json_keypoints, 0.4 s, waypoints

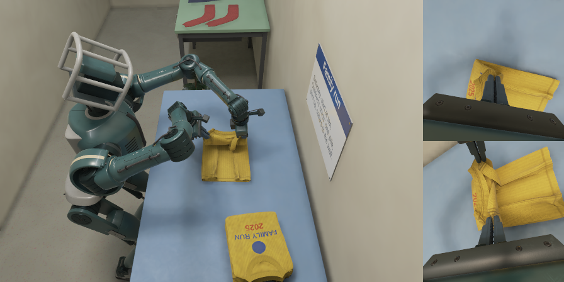R 402 107 886, 50 19 -84, -1 -97 -23, 4. L 563 106 885, 16 23 -96, -2 -97 -24, 2. Base. Camera 455 -904 1906, -2 69 -72, 100 0 -3
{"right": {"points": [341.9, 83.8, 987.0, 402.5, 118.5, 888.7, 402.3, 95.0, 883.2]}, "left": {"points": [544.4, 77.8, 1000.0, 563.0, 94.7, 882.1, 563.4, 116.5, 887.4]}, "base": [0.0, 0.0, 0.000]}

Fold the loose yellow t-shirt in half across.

{"right": {"points": [341.5, 54.6, 965.6, 401.9, 92.2, 868.4, 401.7, 73.0, 862.9]}, "left": {"points": [542.5, 50.5, 979.5, 562.6, 74.0, 863.1, 562.9, 93.2, 868.7]}, "base": [0.0, -0.2, 0.000]}
